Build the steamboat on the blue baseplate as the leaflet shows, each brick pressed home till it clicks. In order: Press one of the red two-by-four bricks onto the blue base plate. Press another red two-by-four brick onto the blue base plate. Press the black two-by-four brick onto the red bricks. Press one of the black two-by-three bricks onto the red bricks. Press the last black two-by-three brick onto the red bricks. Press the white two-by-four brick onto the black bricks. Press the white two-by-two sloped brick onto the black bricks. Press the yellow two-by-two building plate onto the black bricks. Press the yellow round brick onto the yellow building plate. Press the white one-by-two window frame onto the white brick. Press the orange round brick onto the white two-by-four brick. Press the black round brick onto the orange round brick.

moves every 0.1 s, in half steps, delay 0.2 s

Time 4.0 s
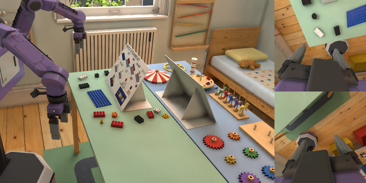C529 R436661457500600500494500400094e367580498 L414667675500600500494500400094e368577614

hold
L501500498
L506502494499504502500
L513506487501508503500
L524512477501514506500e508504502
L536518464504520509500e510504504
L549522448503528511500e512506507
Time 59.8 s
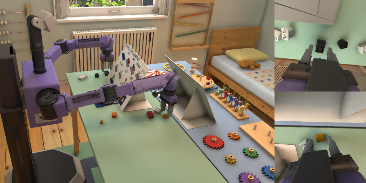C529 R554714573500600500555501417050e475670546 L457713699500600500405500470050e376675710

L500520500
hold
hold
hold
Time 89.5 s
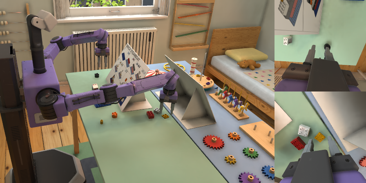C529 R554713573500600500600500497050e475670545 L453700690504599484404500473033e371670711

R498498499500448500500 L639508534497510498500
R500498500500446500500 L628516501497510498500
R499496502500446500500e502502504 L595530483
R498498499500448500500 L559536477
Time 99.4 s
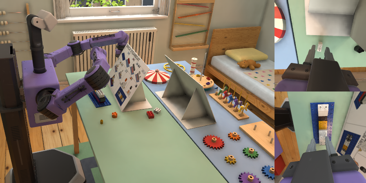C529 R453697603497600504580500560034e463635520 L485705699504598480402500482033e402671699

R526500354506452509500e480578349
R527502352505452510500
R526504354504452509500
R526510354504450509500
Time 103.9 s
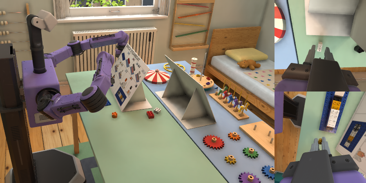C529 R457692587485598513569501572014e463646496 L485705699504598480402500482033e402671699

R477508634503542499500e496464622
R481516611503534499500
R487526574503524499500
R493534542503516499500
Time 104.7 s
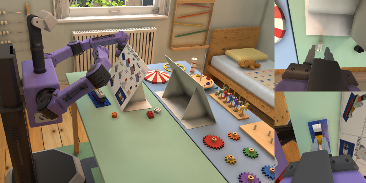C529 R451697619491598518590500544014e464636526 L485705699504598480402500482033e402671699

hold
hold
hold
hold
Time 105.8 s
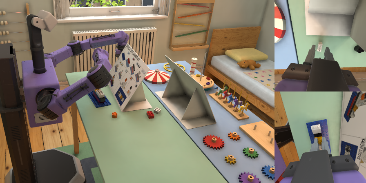C529 R451701620491598518590500544014e464637527 L485705699504598480402500482033e402671699

R498516499
R500518500
R500520500
R500520500
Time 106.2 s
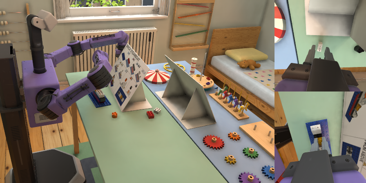C529 R451703620491598518590500544014e465638527 L485705699504598480402500482033e402671699

R500516500
R500514500
R500508500
R500500500
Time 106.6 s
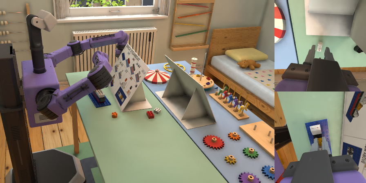C529 R451705620491598519590499544014e465638527 L485705699504598480402501482033e402671699

R500498500
hold
hold
hold
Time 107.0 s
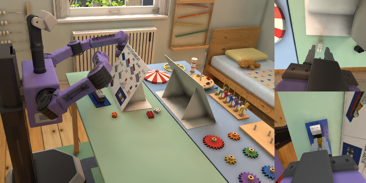C529 R451705620491598519590500544014e465638527 L485705699504598480402500482033e402671699

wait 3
R501498498
Re507506497
hold
R500498500
hold
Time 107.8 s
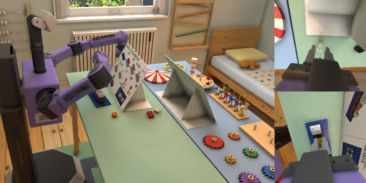C529 R451704620491598518590500544014e465638527 L485705699504598480402500482033e402671699

hold
R500500500500500500514
hold
hold
hold
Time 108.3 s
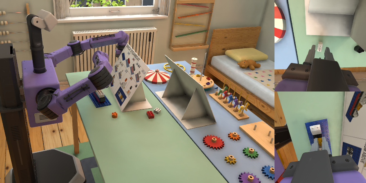C529 R451704620491598518590500544019e466639527 L485705699504598480402500482033e402671699

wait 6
R498482499
R501462494500500500508
R516446470498500499500
R533444438495498497519
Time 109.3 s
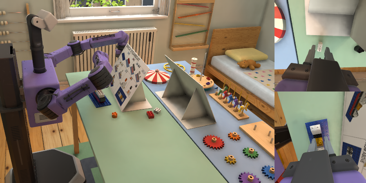C529 R451704620491598518590500544028e466639527 L485705699504598480402500482033e402671699

R551458405490496496500e492500418
R563476382489494495500e494512403
R571490370487494494500e494522395
R574498365487494494500e489526392
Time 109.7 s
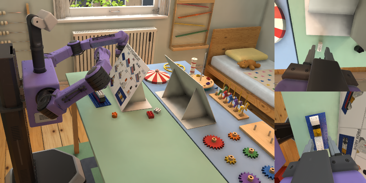C529 R456696611493598516590499545049e464636520 L485705699504598480402500482033e402671699

R573500362485494493500e484530396
R573504362485494493500e480534399
R572516364485494493500e481542404
R570534371485494493500
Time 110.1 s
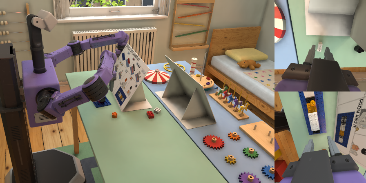C529 R467695591495599510588499547049e463640504 L485705699504598480402500482033e402671699

R559558388487496494500
R547576412487496494500
R531580442
R515570467493496496500
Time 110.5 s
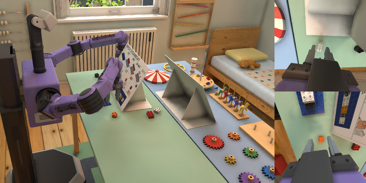C529 R478700573498600504587500549049e460647490 L485705699504598480402500482033e402671699

R507548485495498497500
hold
hold
hold
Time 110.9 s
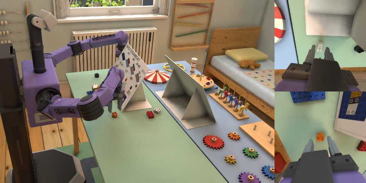C529 R481710567500600500586500551049e460652485 L485705699504598480402500482033e402671699

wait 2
L500510500
L500522500
L500538500
L500546500
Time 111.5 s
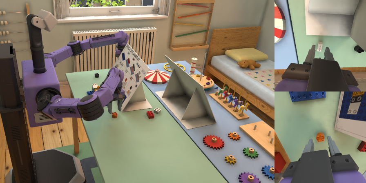C529 R481711567500600500586500551049e460652485 L485705699504598480402500482033e402671699

L500546500
L500540500
L500526500500502500500
hold
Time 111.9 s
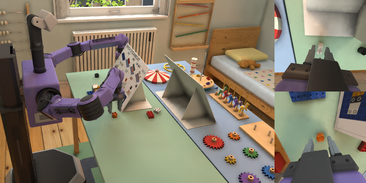C529 R481711567500600500586500551049e460652485 L485711699504598480402500482033e401674699

hold
hold
hold
L500500500500500500466
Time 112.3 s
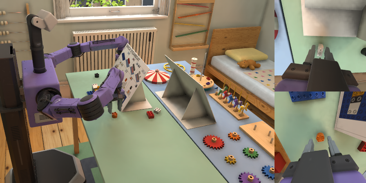C529 R481711567500600500586500551049e460652485 L485715699504598480401500483033e401675700

hold
hold
hold
hold
hold
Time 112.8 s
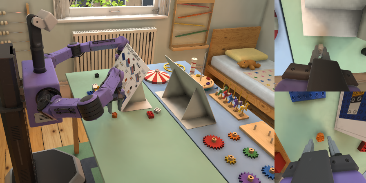C529 R481711567500600500586500551049e460652485 L485715699504598480401500483015e401675700

L499480502500502500500
L496458502500508500500
L483424513500518500500e506472494
L462400519500530500500
L432394519500538500500
L404402507500544500500
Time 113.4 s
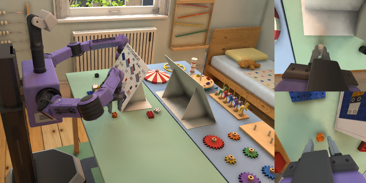C529 R481711567500600500586500551049e460652485 L484710699503598480401500486015e401673699

L387424478499546502500
L380446447499546502500
L388468415498546503500e418494534
L404484389498546503500
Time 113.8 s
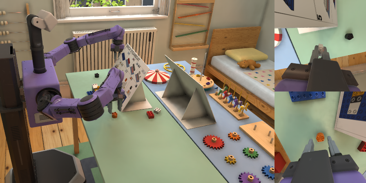C529 R481711567500600500586500551049e460653485 L473695701500598480400501507015e394667703

L425494370498548503500
L446498359499548502500
L464500351499548502500
L478500348499546502500e541492483
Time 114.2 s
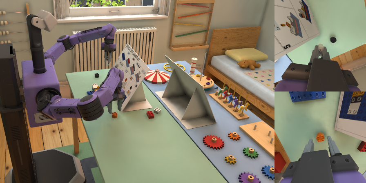C529 R480711567500600500586500551049e460653485 L458691687495598481405501530015e383666707

L489500346499546502500e561494474
L496500345499546502500
L499502345499546502500
L501500346497546501500
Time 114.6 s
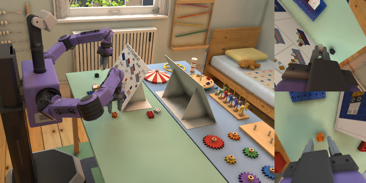C529 R481711567500600500586500551049e460653485 L454691665490598483415500552015e387665705

L500500347498546499500e588492441
L500500347498546499500e590496433
L497502352498546499500
L495500359498542499500
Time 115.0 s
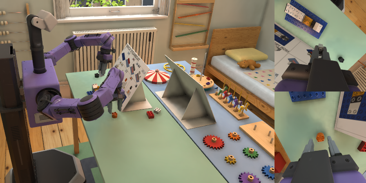C529 R481711567500600500586500551049e460653485 L454691642485598486430500571015e399663698

L493500378498536499500
L493502400498530499500
L493508430500520500500
L496516457500512500500
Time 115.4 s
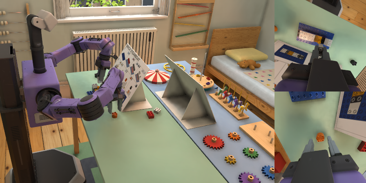C529 R481711567500600500586500551049e460652486 L454691620482598489448500585015e412662687

L498522480
L498522492e508522498
L499516497
hold
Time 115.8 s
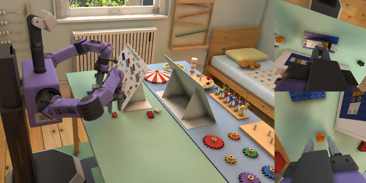C529 R481711567500600500586500551049e460653485 L453693611481598491456500590015e416662682

L500504500
hold
hold
hold
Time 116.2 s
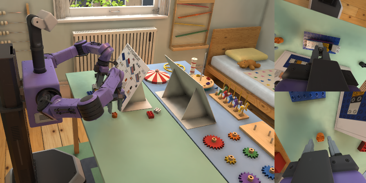C529 R481711567500600500586500551049e460653485 L453695611482598491456500590015e417664682

hold
L499506502
L501510503
L501512503
L501510503
L500510500
L500510500
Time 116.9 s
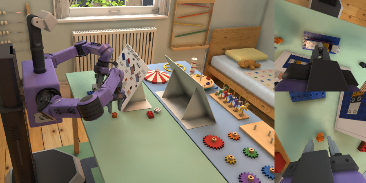C529 R481711567500600500586500551049e460653485 L453696611481598491456500590015e417665682

L500514500
L500518500
L500520500
L498520499
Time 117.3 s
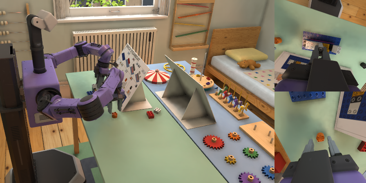C529 R481711567500600500586500551049e460653485 L453698611482598491456500590015e417666683

hold
hold
L500508500
L500500500499500502500
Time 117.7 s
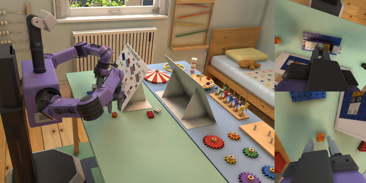C529 R480711567500600500586500551049e460653485 L453699611482598491456500590015e417667683

L500498500
hold
hold
hold
L500498500500500500513
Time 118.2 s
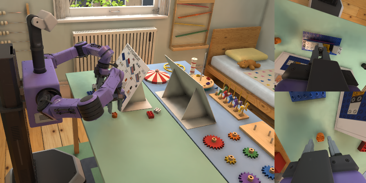C529 R481711567500600500586500551049e460653485 L453699611481598491456500590015e417667683

hold
hold
hold
hold
hold
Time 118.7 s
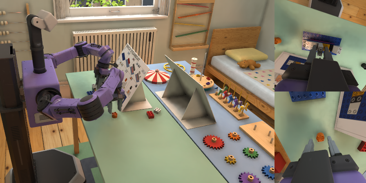C529 R481711567500600500586500551049e460653485 L453698611481598491456500590028e417666683

L500480500
L499460502500498500503
L498440515501490498500e486460503
L494434529501478498509
L492446551502464497500
L489466568502456497507
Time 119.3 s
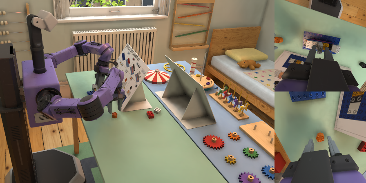C529 R481711567500600500586500551049e460653485 L453694612482598491455500589031e416663683

L488484582503450495500
L487494586505448496505
L486498588505446496500e432500557
L488500589505446496500
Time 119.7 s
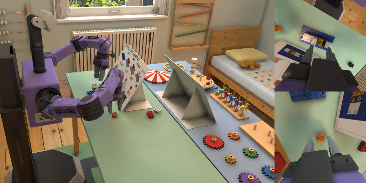C529 R481711567500600500586500551049e460652485 L452688620486598488438500578045e409658689

L488500589505446496500
L488500589506448499500
L485500589506448499500
L485500589506448499500
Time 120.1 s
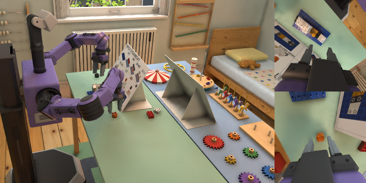C529 R481711567500600500586500551049e460653485 L450687634492599487418501558050e398659698

L485500589507448497500e431506533
L485500589507446500500e436508529
L485500589507446500500
L487500590507446500500
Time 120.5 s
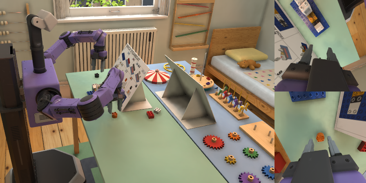C529 R481711567500600500586500551049e460653485 L448687647496599488406501534050e387658703

L487504590507448500500
L485510589507448500500
L485518589506448501500
L484524587506448501500
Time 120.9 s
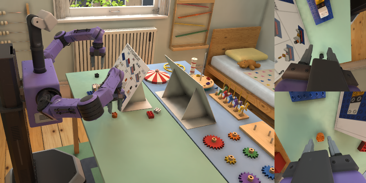C529 R481711567500600500586500551049e460653485 L445687661500600491400500506050e378660707

L485534582506446501500
L487542579508446502500
L488552570508446502500e465532511
L489562564508448502500
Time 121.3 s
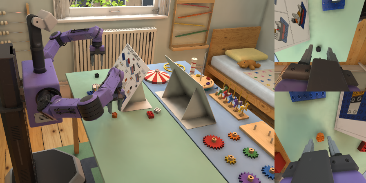C529 R481711567500600500586500551049e460653485 L443691674501600494402500479050e369662709

L489570552505448503500
L491576541505450503500
L493574526505458503500
L496566514503468502500
